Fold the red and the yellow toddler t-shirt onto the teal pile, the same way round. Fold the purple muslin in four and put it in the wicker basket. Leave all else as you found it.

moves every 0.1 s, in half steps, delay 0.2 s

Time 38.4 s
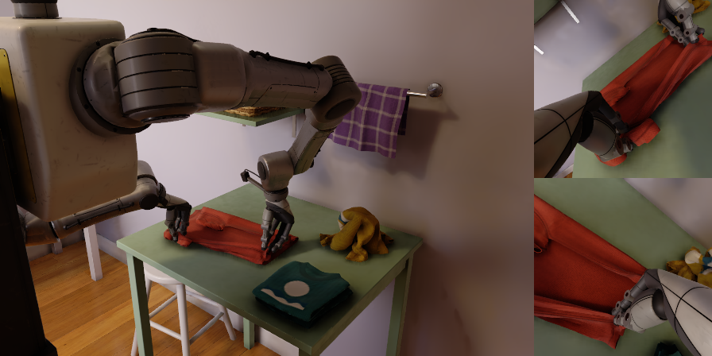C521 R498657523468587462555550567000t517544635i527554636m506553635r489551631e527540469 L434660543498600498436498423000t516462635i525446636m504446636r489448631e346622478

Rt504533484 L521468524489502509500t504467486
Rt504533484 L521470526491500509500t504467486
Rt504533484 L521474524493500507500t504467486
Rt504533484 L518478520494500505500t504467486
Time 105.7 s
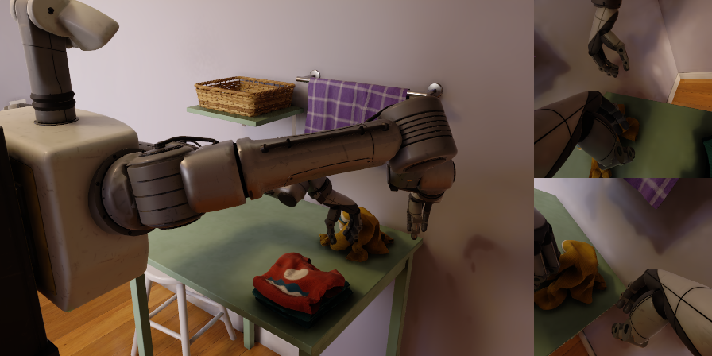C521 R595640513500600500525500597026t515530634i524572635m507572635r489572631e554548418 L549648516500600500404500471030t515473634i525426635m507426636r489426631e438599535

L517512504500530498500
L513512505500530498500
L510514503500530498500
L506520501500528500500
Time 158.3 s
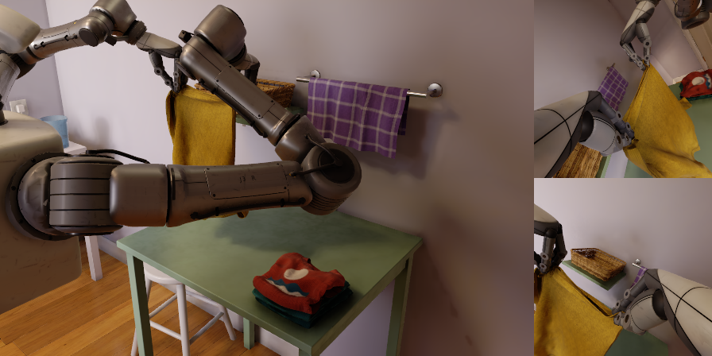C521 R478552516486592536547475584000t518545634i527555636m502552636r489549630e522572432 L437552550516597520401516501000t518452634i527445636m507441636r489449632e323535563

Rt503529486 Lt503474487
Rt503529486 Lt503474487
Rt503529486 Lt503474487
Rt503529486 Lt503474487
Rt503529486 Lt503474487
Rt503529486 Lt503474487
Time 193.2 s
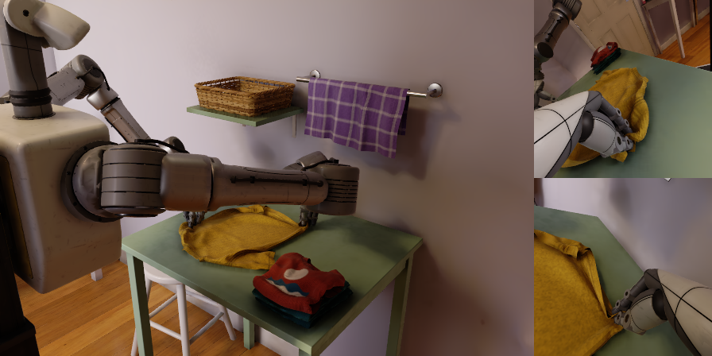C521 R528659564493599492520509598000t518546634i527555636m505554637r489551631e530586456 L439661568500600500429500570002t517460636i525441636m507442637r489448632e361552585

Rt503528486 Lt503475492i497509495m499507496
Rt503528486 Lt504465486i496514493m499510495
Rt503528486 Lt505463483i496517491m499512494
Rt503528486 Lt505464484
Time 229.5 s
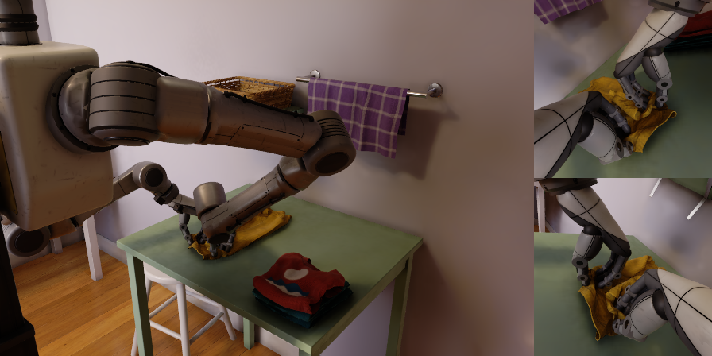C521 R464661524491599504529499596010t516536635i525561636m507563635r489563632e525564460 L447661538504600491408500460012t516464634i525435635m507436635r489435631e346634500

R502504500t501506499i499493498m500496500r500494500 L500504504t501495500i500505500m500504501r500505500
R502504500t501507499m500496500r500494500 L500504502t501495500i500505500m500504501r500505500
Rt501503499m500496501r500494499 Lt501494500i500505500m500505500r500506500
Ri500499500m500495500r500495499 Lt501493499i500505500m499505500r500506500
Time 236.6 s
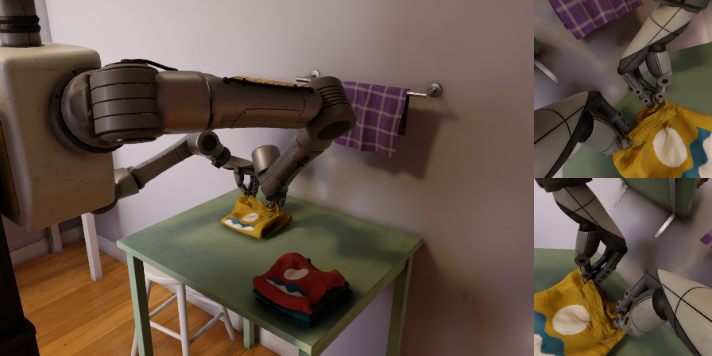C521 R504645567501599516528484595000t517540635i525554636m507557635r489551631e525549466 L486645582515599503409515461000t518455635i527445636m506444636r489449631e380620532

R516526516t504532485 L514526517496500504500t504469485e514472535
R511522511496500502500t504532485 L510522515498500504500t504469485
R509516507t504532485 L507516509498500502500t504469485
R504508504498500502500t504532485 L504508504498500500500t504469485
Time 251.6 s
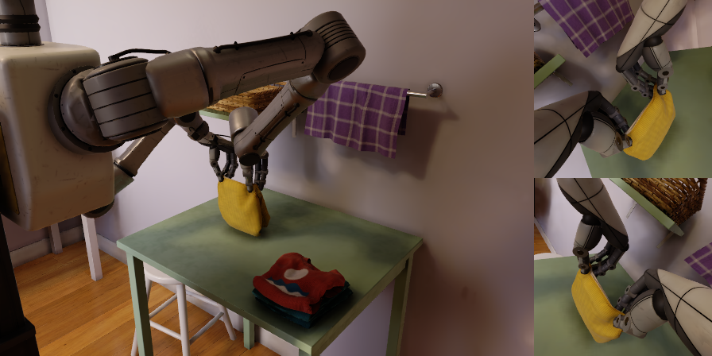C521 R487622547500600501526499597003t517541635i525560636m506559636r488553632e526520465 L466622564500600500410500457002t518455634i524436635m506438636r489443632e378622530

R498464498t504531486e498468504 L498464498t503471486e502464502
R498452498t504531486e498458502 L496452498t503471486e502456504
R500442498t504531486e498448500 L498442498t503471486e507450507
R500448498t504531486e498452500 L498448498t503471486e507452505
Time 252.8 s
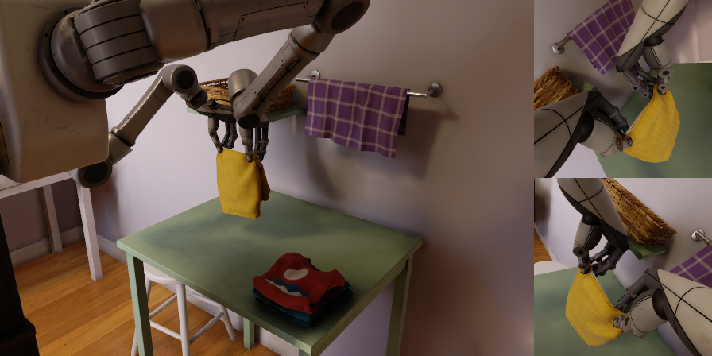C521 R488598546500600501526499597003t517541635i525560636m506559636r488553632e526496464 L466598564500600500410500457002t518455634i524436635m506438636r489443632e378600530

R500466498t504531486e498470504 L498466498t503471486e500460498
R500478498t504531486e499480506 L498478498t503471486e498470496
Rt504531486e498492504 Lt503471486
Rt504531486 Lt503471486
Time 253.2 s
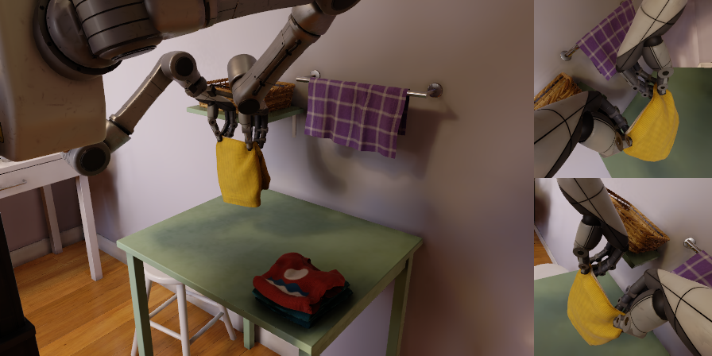C521 R487590547500600501526499597003t517541635i525560636m506559636r488553632e526488465 L466590564500600500410500457002t518455634i524436635m506438636r489443632e378591530

Rt504531486 Lt503471486
Rt504531486 Lt503471486
Rt504531486 Lt503471486
Rt504531486 L498498498t503471486
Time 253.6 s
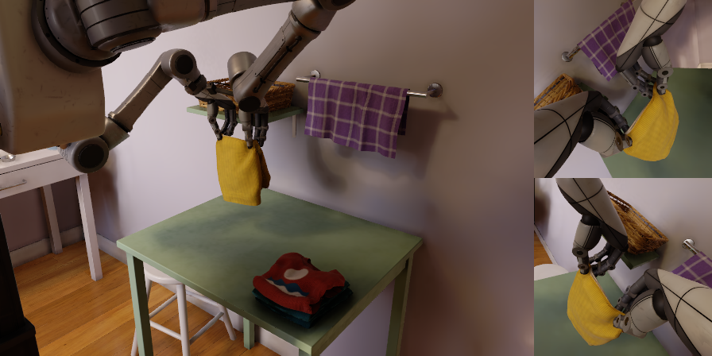C521 R488590547500600501526499597003t517541635i525560636m506559636r488553632e526487465 L466590564499600500410500457002t518455634i524436635m506438636r489443632e378590530

Rt504531486 Lt503471486
R498498498t504531486 Lt503471486
Rt504531486 Lt503471486
Rt504531486 Lt503471486
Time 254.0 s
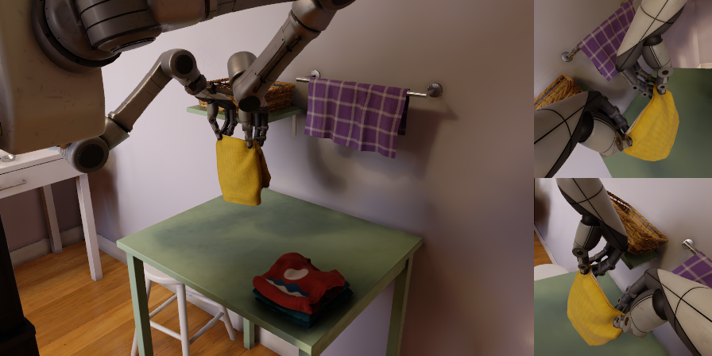C521 R488589546500600501526499597003t517541635i525560636m506559636r488553632e526487465 L466590564500600500410500457002t518455634i524436635m506438636r489443632e378590530

Rt504531486 Lt503471486
Rt504531486 Lt503471486
Rt504531486 Lt503471486
Rt504531486 Lt503471486
Rt504531486 Lt503471486
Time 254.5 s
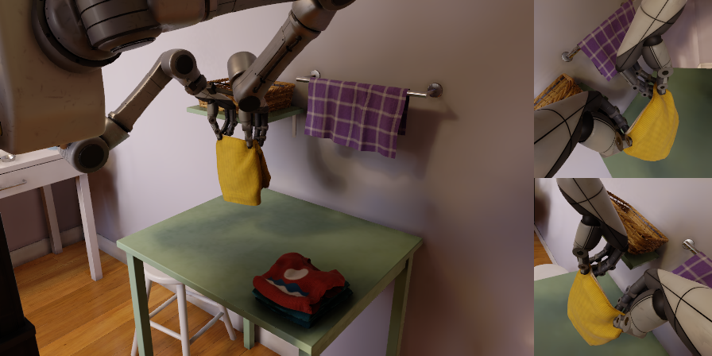C521 R487590547500600501526499597003t517541635i525560636m506559636r488553632e526487465 L466590564500600500410500457002t518455634i524436635m506438636r489443632e378590530

Rt504531486 Lt503471486
Rt504531486 Lt503471486 B500499500
Rt504531486 Lt503471486 B498494500
Rt504531486 Lt503471486 B495485501
Rt504531486 Lt503471486 B492474501
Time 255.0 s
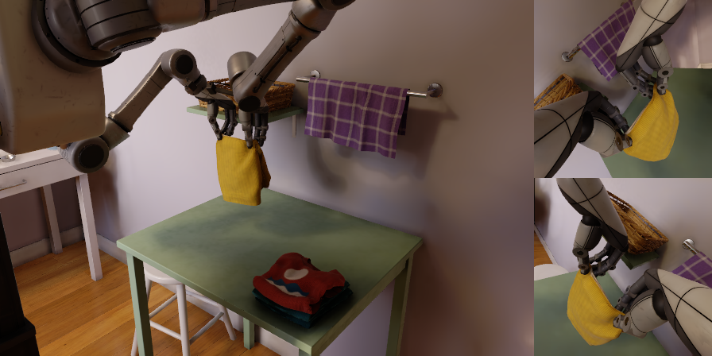C521 R488590546500600501526499597003t517541635i525560636m506559636r488553632e526487465 L466590564500600500410500457002t518455634i524436635m506438636r489443632e378590530

Rt504531486 Lt503471486 B490464501
Rt504531486 Lt503471486 B487455501
R505498491500500500500t504531486 Lt503471486 B484447501
Rt504531486 Lt503471486 B483442502
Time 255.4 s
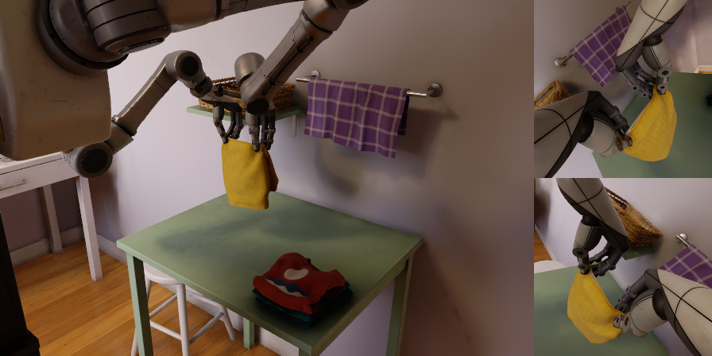C521 R494589536500600500525500597003t517541635i525560636m506559636r488553632e532487456 L472590554500600500410500457002t518455634i524436635m506438636r489443632e383590521

R498498498t504531486 Lt503471486 B482438502
Rt504531486 L498498500t503471486 B481435502
Rt504531486 Lt503471486 B480435502
Rt504531486 Lt503471486 B481436502
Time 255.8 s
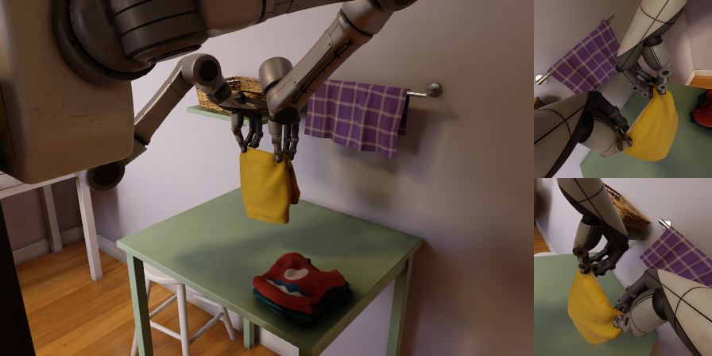C521 R508590515500600500525500597003t517541635i525560636m506559636r488553632e546487436 L486590532500600500410500456002t518455634i524436635m506438636r489443632e397590500

Rt504531486 Lt503471486 B482438502
Rt504531486 Lt503471486 B483443502
Rt504531486 Lt503471486 B485450501
Rt504531486 Lt503471486 B487458501
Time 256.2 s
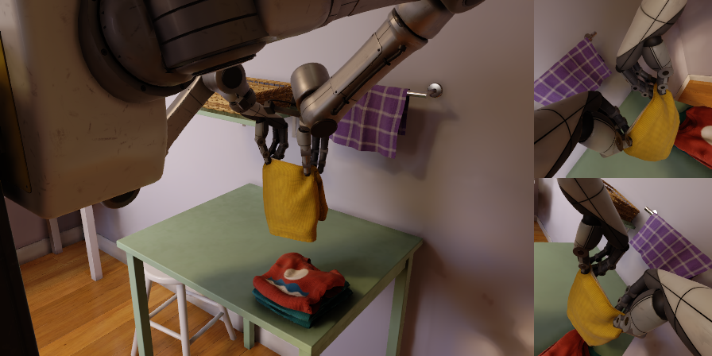C521 R524589491500600501524500597003t517541635i525560636m506559636r488553632e561487413 L502589509499600501410500456002t518455634i524436635m506438636r489443632e412590476

Rt504531486 Lt503471486 B490466501
Rt504531486 Lt503471486 B493476501
Rt504531486 Lt503471486 B496487500
Rt504531486 Lt503471486
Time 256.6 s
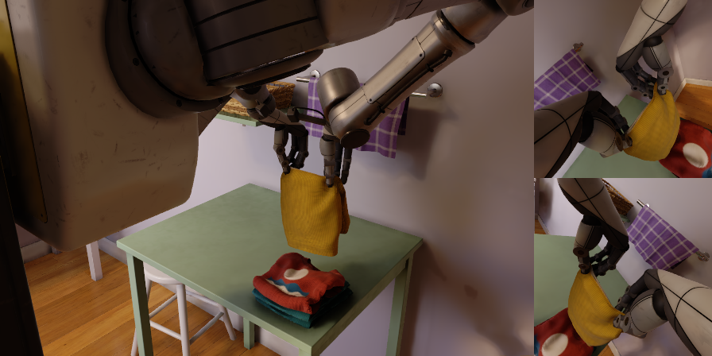C521 R534589477500600501524499597003t517541635i525560636m506559636r488553632e572487398 L512589494499600501410500456002t518455634i524436635m506438636r489443632e423590460

Rt504531486 Lt503471486
Rt504531486 Lt503471486
Rt504531486 Lt503471486
Rt504531486 Lt503471486
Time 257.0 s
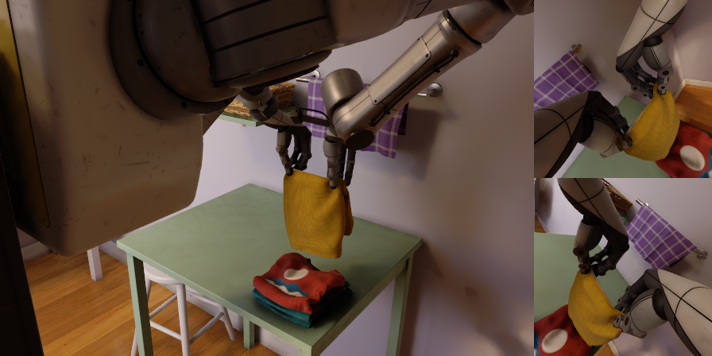C521 R534590476500600500524500597003t517541635i525560636m506559636r488553632e574487395 L512590493500600500410500456002t518455634i524436635m506438636r489443632e425590457

Rt504531486 Lt503471486
Rt504531486 Lt503471486
Rt504531486 Lt503471486
Rt504531486 Lt503471486
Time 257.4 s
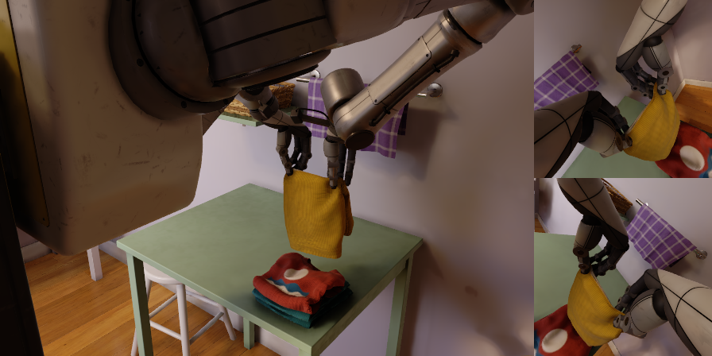C521 R534589475500600500524500597003t517541635i525560636m506559636r488553632e574487395 L512590493499600500410500456002t518455634i524436635m506438636r489443632e425590457

Rt504531486 Lt503471486
Rt504531486 Lt503471486
Rt504531486 Lt503471486
Rt504531486 Lt503471486
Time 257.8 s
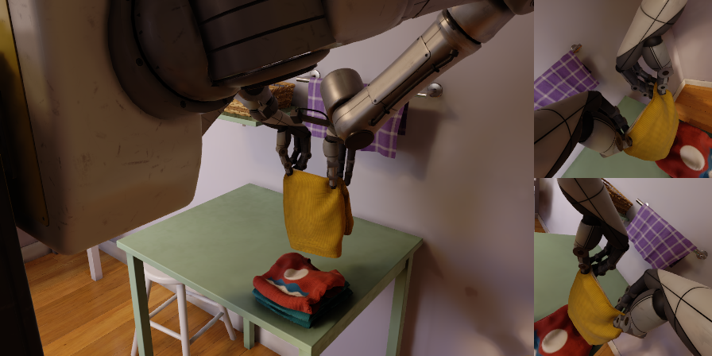C521 R534590476500600500524500597003t517541635i525560636m506559636r488553632e574487395 L512590493500600500410500456002t518455634i524436635m506438636r489443632e425590457

Rt504531486 Lt503471486
Rt504531486 Lt503471486
R504498504t504531486 L504498504t503471486
R513496511t504531486 L513498511t503471486
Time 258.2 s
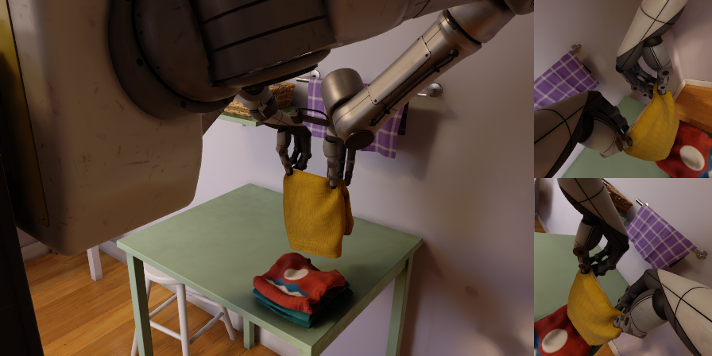C521 R534590476500600500524500597003t517541635i525560636m506559636r488553632e574487395 L512590493500600500410500456002t518455634i524436635m506438636r489443632e425590457

R522496518t504531486 L524496519t503471486
R531498525500502500500t504531486 L531496527500502500500t503471486e521478530
R533498529t504531486 L534496531t503471486e518472538
R534496531t504531486 L534496534t503471486e520474532
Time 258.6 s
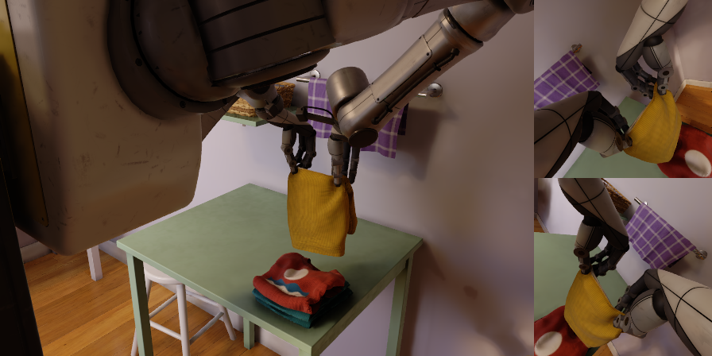C521 R538589479500600500524500597003t517541635i525560636m506559636r488553632e574486395 L516589496499600500410500456002t518455634i524436635m506438636r489443632e427588458

R532500531t504531486 L532500535500500498500t503471486e523478522
R529506529500502500500t504531486 L530508533t503471486e515478525
R521520522t504531486 L521520522t503471486e499484524
R509534511t504531486 L507534511t503471486e489498511
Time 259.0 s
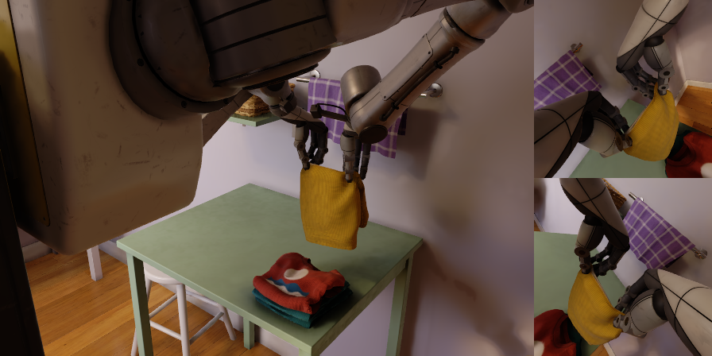C521 R545590486500600500525500597003t517541635i525560636m506559636r488553632e573486397 L524590503500600499410499457002t518455634i524436635m506438636r489443632e432583465

R498542496t504531486 L496542496t503471486e485512492
R488542483t504531486 L486542485t503471486
R481542476t504531486 L481540478t503471486
R479540476t504531486 L479540476t503471486
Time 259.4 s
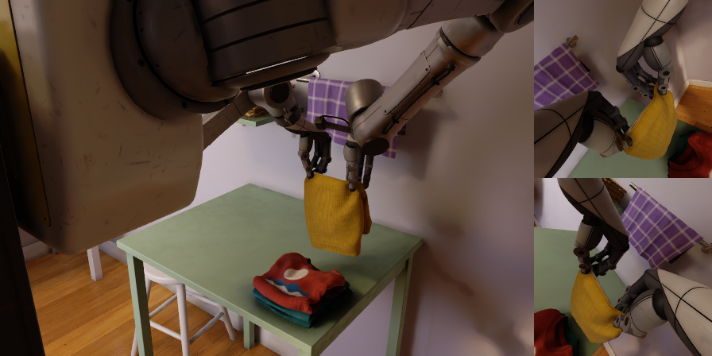C521 R547596488500600500525501597003t517541635i525560636m506559636r488553632e572492399 L526596506500600500410499457002t518455634i524436635m506438636r489443632e430582467

R479540476t504531486e500538502 L479540476t503471486
R481538476t504531486 L479538476t503471486
R479538474t504531486 L479536474t503471486
R479536472t504531486 L477536472t503471486
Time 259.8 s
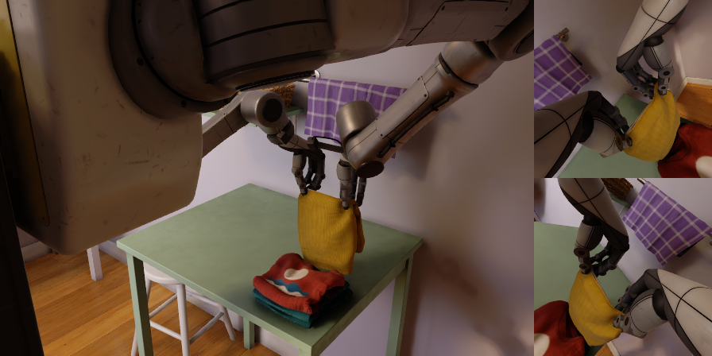C521 R543605483500600500525500597003t517541635i525560636m506559636r488553632e574501398 L522605501500600500410500457002t518455634i524436635m506438636r489443632e425587461

R477534470t504531486 L477534470t503471486
R477534470t504531486 L477534470t503471486
R477534470t504531486 L477534472t503471486
R477534470t504531486e496534500 L475534473t503471486
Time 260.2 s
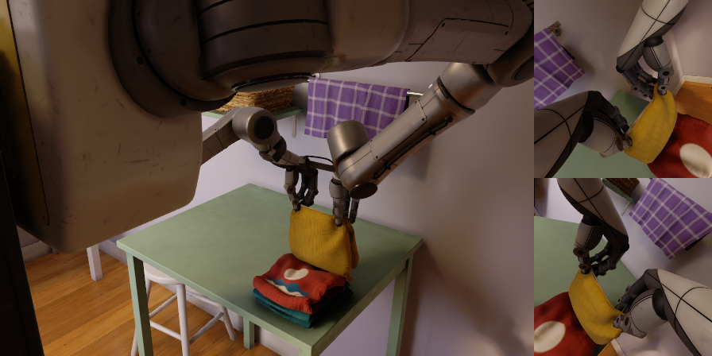C521 R538614477500600500525500597003t517541635i525560636m506559636r488553632e574509396 L517614495500600500410500457002t518455634i524436635m506438636r489443632e419592455

R475532471t504531486 L475532471t503471486
R475532471t504531486 L475532471t503471486
R474532469t504531486 L475532471t503471486
R474532469t504531486 L474532469t503471486
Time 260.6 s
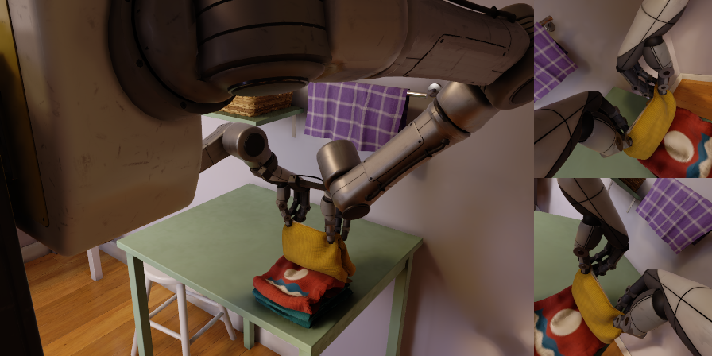C521 R534622471500600500525500597003t517541635i525560636m506559636r488553632e575516395 L512622489500600500410500457002t518455634i524436635m506438636r489443632e413596449

R476532468t504531486 L474532469t503471486
R476532468t504531486e494532497 L474532469t503471486
R474530469t504531486 L475530471t503471486
R474530469t504531486 L475530471t503471486
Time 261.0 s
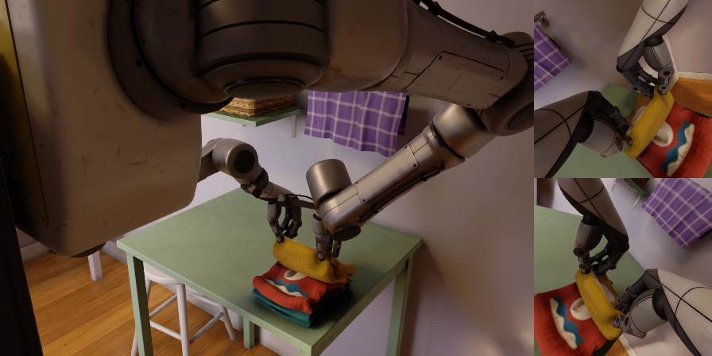C521 R528629465500600500525500597003t517541635i525560636m506559636r488553632e574524393 L507629483500600500410500457002t518455634i524436635m506438636r489443632e406599442

R477526472t504531486 L477526472t503471486
R479522474t504531486 L479522474t503471486e476504485
R484516480t504531486 L484516480t503471486
R486510485t504531486 L486510485t503471486
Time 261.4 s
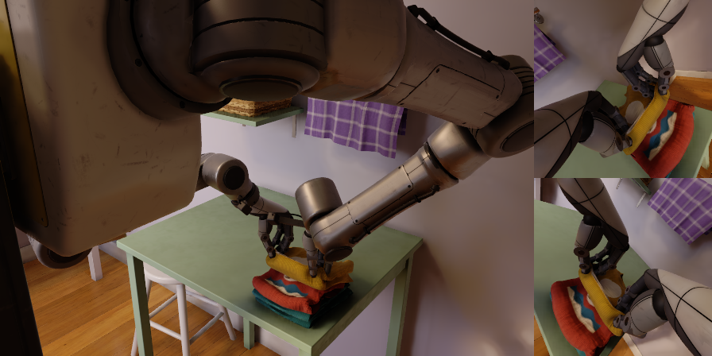C521 R523635459500600500525500597003t517541635i525560636m506559636r488553632e573531391 L502635477500600500410500457002t518455634i524436635m506438636r489443632e401601435

R493504491t504531486 L491504491t503471486
Rt504531486 Lt503471486
Rt504531486 Lt503471486
Rt504531486 Lt503471486
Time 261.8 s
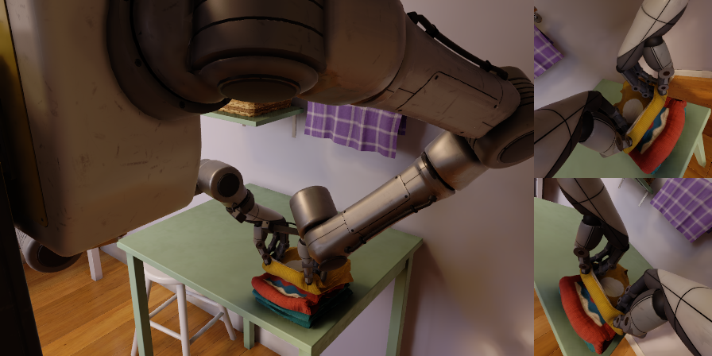C521 R521637457500600500525500597003t517541635i525560636m506559636r488553632e573534390 L500637474500600500410500457002t518455634i524436635m506438636r489443632e397601433

Rt504531486 Lt503471486
Rt504531486 Lt503471486
Rt504531486 Lt503471486
Rt504531486 Lt503471486
Rt504531486 Lt503471486
Rt504531486 Lt503471486
R498500496t504531486 L498500498t503471486
R493500493t504531486 L493500495t503471486
R491502489t504531486e496502504 L491502489t503471486
R486504485t504531486e496504504 L486504485t503471486e486500500
R486506483t504531486 L484506484500502500500t503471486
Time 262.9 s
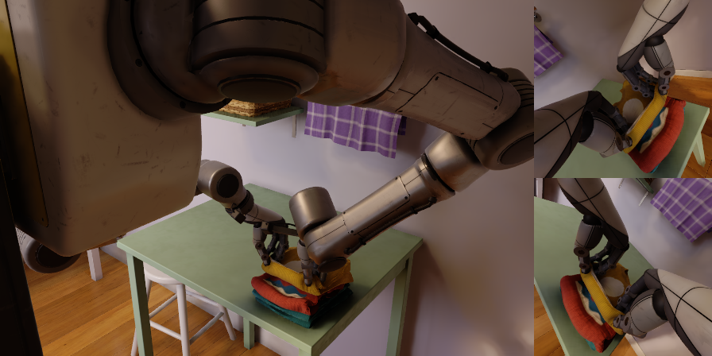C521 R521638456500600500525500597003t517541635i525560636m506559636r488553632e573535390 L499638474500600500410500457002t518455634i524436635m506438636r489443632e397601433

R486508481t504531486 L484508482t503471486
R486510483t504531486 L486510483t503471486
R488510485t504531486 L491510487500500498500t503471486
R493510489t504531486 L491508491t503471486
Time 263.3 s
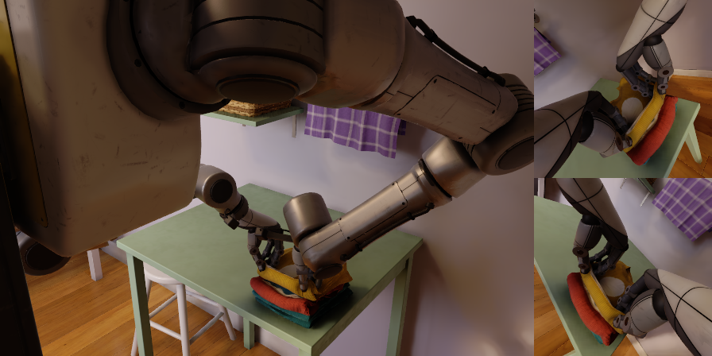C521 R518639453500600500525500597003t517541635i525560636m506559636r488553632e572536390 L496640470500600500409500457002t518455634i524436635m506438636r489443632e393601431

R495508492t504531486 L493508493t503471486
R496504496t504531486 Lt503471486
R498502498t504531486 L498502498t503471486
Rt504531486 Lt503471486
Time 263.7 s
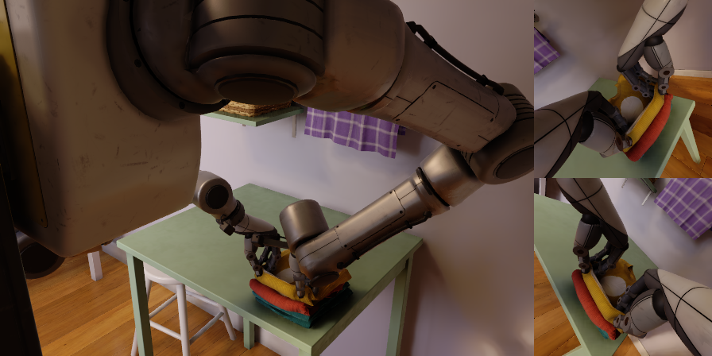C521 R517642451500600500525500597003t517541635i525560636m506559636r488553632e571539389 L495642469501600500409500457002t518455634i524436635m506438636r489443632e391602429

Rt504531486 Lt503471486
Rt504531486 Lt503471486
Rt504531486 Lt503471486
Rt504531486 Lt503471486
Rt503530487i497484493m500489495 Lt503473487i499515494r500499500
Rt501516493i499494496m500498497r500508500 Lt501486493i500507497m500503497r500493500
Rt498495499i500509499m500511499r500522502 Lt498508499i500494500m500491499r500486500
Rt497484500i500517500m499513499r500523500 Lt497520500i500487500m500488499r500482500
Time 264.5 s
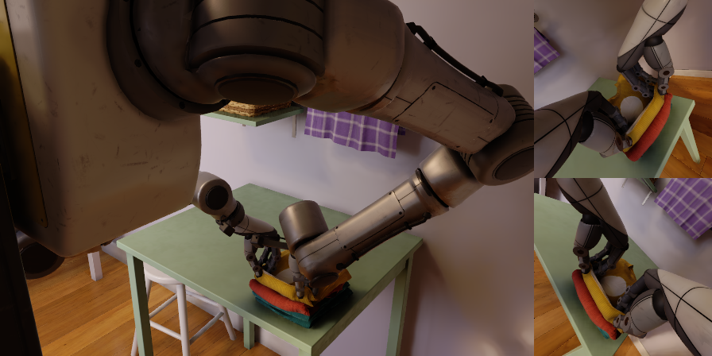C521 R517642451500600500525500597003t517541635i525560636m507559636r488553632e571540389 L495642469501600500409500457002t518455634i525436635m506437636r489443632e391602428

R498496498t497480500i500517500m500514499 Lt496523501i500486501m500486501
Rt498486500m500510500 Lt497516501r500492500
R500498498t499495500i500503500r500502499 Lt499505500i500498500m500497500
L500498498r500498500
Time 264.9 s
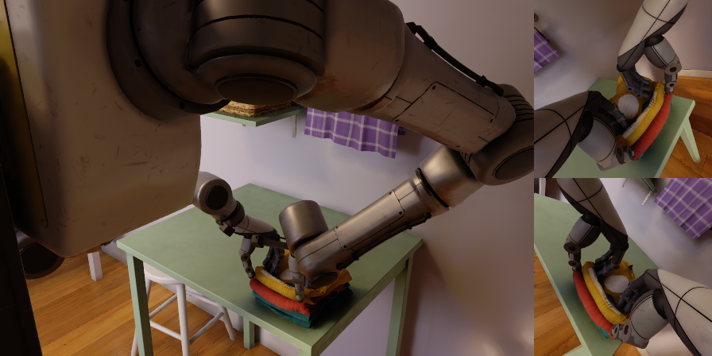C521 R516642451500600500525500597035t514525634i525577635m507574635r488577632e571540389 L495642469501600500410500457035t514475634i525423635m506424635r489424631e391602428

Rt500501500 Lt500499500
R498498498i500499500 L500496498t500499500
hold
hold
L498498498
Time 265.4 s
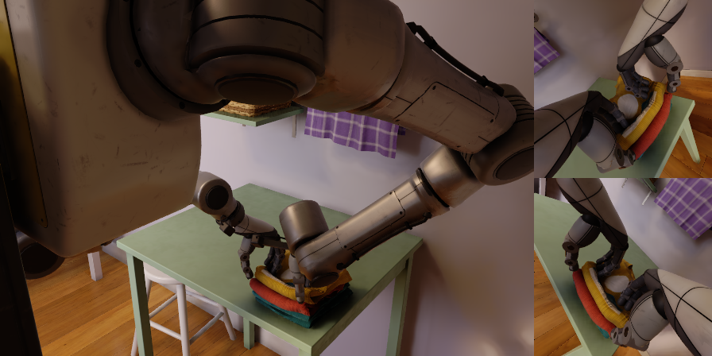C521 R517642451500600500525500597039t514523634i525578635m507578635r488578631e571540388 L495642469501600500409500457038t514477634i525422635m506422635r489422631e391602428

R498496498
L498496498
hold
hold
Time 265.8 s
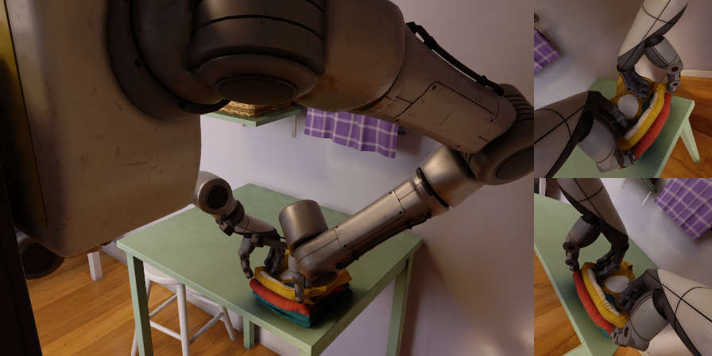C521 R516641451500600500525500597038t514523634i525578635m507578635r488578631e571540388 L495642469501600500409500457038t514476634i525422635m506422635r489422631e391602428

hold
R500496498
hold
hold
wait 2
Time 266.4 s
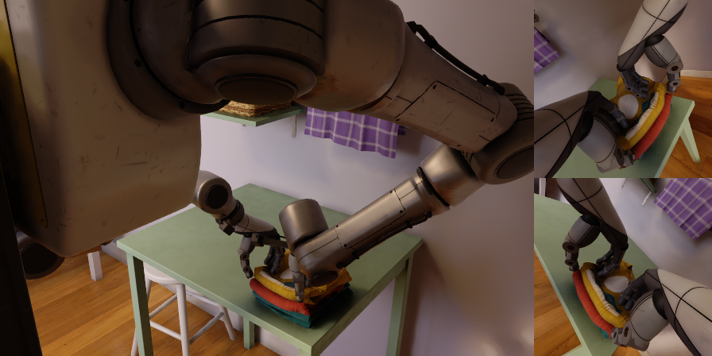C521 R517641450500600500525500597038t514523634i525578635m507578635r488578631e572539388 L495641469501600500409500457038t514476634i525422635m506422635r489422631e391602428

hold
L500496498
hold
L500498498
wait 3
R498486498e501486508 L498486498
R498472498 L498472498
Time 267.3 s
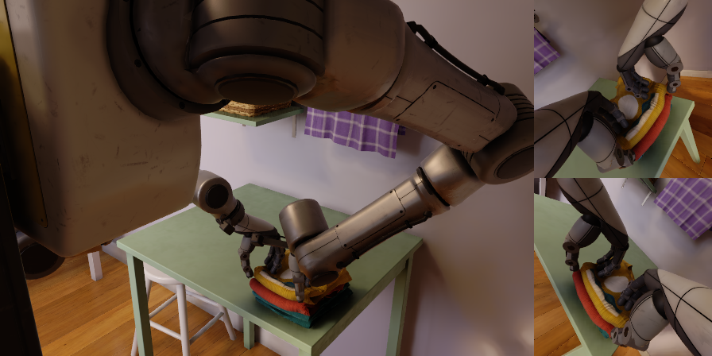C521 R517641450500600500525500597038t514523634i525578635m507578635r488578631e572539388 L495641468501600500409500457038t514476634i525422635m506422635r489422631e391602428

R498456500 L500456498
R500446500 L500446500
R504442502e513452507 L500440504
R506442503e513448507 L503440506
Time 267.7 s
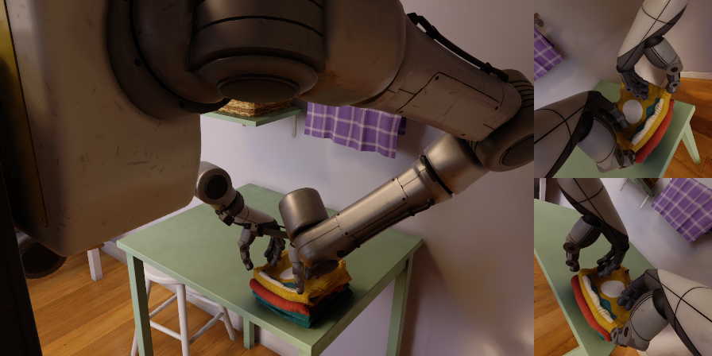C521 R516636451500600500525500597038t514523634i525578635m507578635r488578631e573535389 L495636468501600500409501457038t514476634i525422635m506422635r489422631e392602429

R511442505e512448503 L503442510e530500515
R513442507e514448500 L506442513e534500514
R513442507e512448499 L506444513500500502500e534496520
R513442507e512448497 L506444513
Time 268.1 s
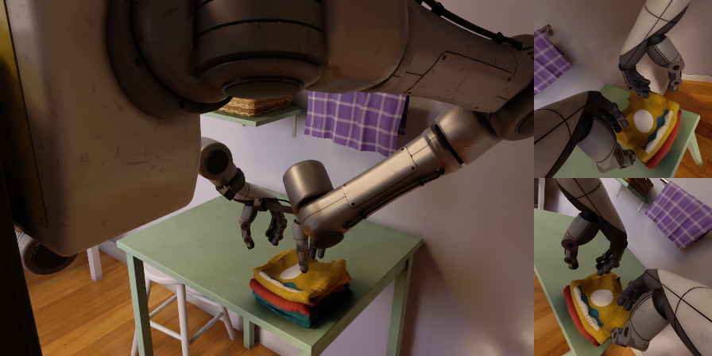C521 R518622452500600500525500597038t514523634i525578635m507578635r488578631e576525390 L496622470501600500410501457038t514476634i525422635m506422635r489422631e395601432

R513450507e510452497 L503450512
R511458505 L503456512
R506466503 L501468510
R504476502 L501476506
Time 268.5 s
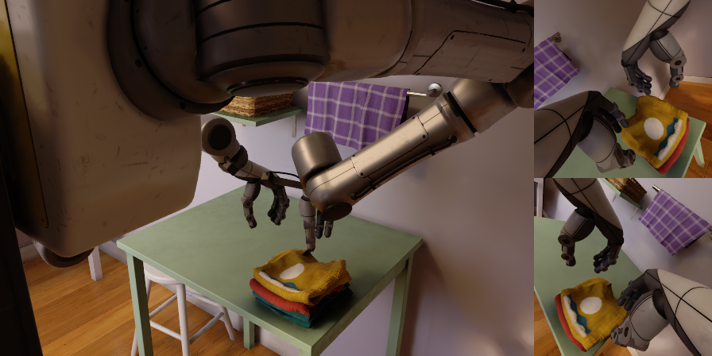C521 R521612453500600500525500597038t514523634i525578635m507578635r488578631e578514389 L497612473500600500409500457038t514476634i525422635m506422635r489422631e401601436

R502488500 L500486502
R500496498
hold
hold
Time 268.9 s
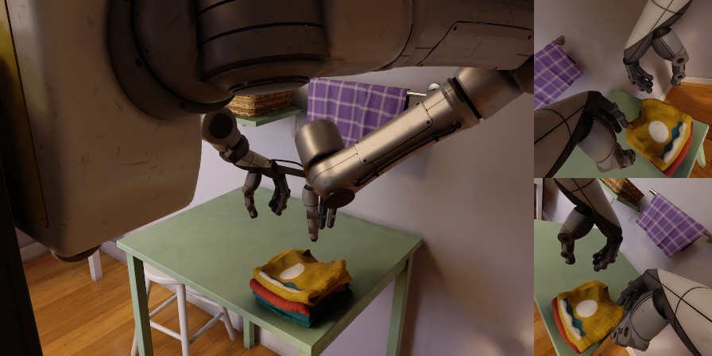C521 R523607454500600500525500597038t514523634i525578635m507578635r488578631e579510388 L497607475500600500410500457038t514476634i525422635m506422635r489422631e404600439

hold
hold
L496500500
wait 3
B501502500
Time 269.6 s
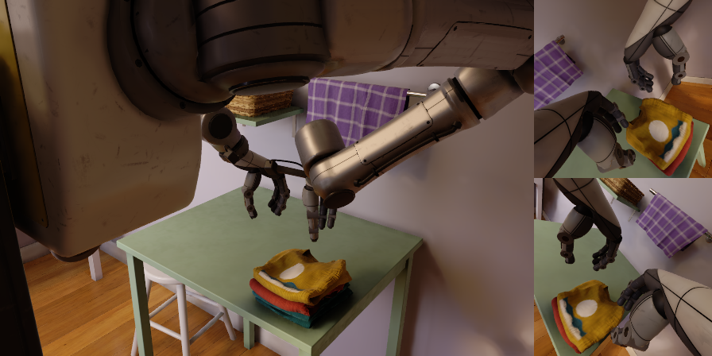C521 R523607454500600500525500597038t514523634i525578635m507578635r488578631e579510388 L497607475500600500410500457038t514476634i525422635m506422635r489422631e404600439

B505510500
B512521499
B518532498
B522541498
B526549499
